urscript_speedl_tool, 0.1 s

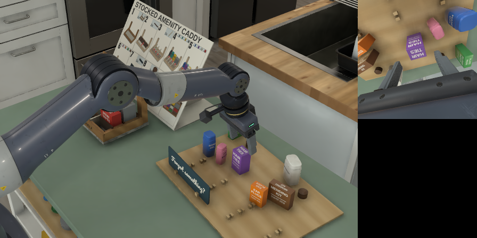R 175 855 1077, 21 97 14, -53 0 85, 72. Base. Camera 963, 0 59 81, 100 0 0

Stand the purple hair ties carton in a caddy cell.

speedl(in_tool([0.000, 0.002, 0.020, 0.00, 0.00, 0.00]), a=5)
rq_move(88)
set_base([0.000, 0.000, 0.00])
